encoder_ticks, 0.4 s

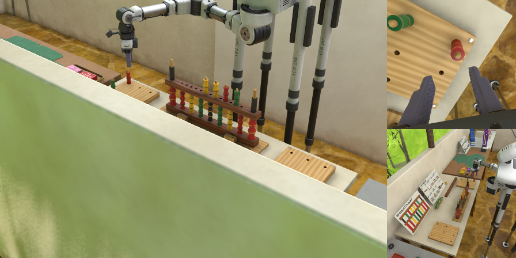R joints 105 92 -88 88 -87 92 -148, 512 -496 147, 0 1 -100, -76 -65 0, 44. Torso joints 683. Base. Camera 1873 991 1139, -64 -52 -57, -63 78 0
3245,3097,1043,3047,1053,3095,367,44,683,0,0,2048

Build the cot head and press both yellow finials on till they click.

3235,3070,1015,3007,1023,3063,337,44,683,0,0,2048
